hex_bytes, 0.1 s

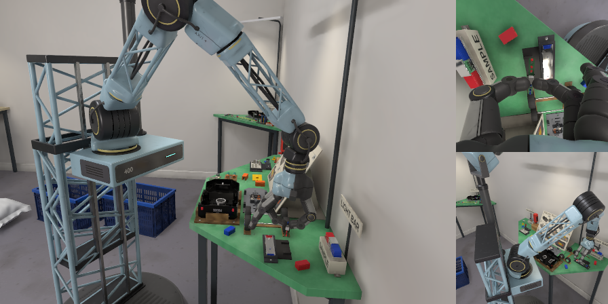R 186 464 826, -5 100 1, -97 -5 25, 3, tips 0 -16 158, 30 100 173, 0 10 160, -30 100 173. Camera 545, 1 28 96, 100 -2 0

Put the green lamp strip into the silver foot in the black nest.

80C8197DE8097FC9C7FFF800800800800800800800800800800800800
